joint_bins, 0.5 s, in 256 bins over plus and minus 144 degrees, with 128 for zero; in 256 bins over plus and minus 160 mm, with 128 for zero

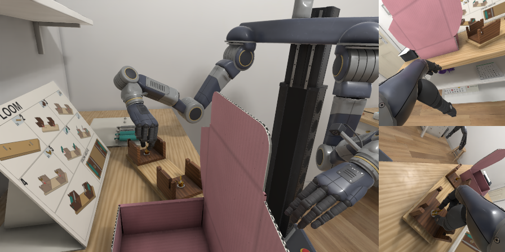R joints 21 48 -8 67 48 -114 -90, 539 -230 63, 12 1 -99, -6 100 0, 7, tips 15 31 124, 15 62 125, 6 43 74, -9 40 66, -21 39 59. L joints 35 7 -1 114 45 -88 -31, 442 258 48, 18 -31 -93, -95 20 -25, 96, tips 15 12 123, 21 -106 124, 4 -106 125, -13 -107 122, -28 -104 102. Torso joints 521. Base. Camera 926 368 391, -66 -67 -34, -72 69 3

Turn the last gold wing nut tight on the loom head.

125 114 130 151 109 144 170 17 128 128 128 128 128 128 128 128 128 128 128 128 128 128 128 128 128 128 128 128 128 128 255 128 128 128 128 128 128 128 128 128 128 128 128 128 128 128 128 128 128 128
